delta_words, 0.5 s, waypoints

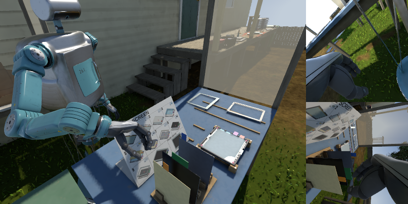R -50 381 348, 56 75 -37, 62 -7 78, 26, tips 15 26 125, 21 67 126, 4 68 125. L -395 819 1148, 0 100 0, -93 0 37, 40, tips 15 -19 125, 21 -75 125, 4 -75 126. Base. Camera 1552, -2 50 87, 100 4 0

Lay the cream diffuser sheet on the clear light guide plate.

R right 55 down 15 away 20 tipaway 3 ccw 3 tipright 7t500500500 L down 1 tipaway 0 open 1t500500499i500500500m500500499 B500500500
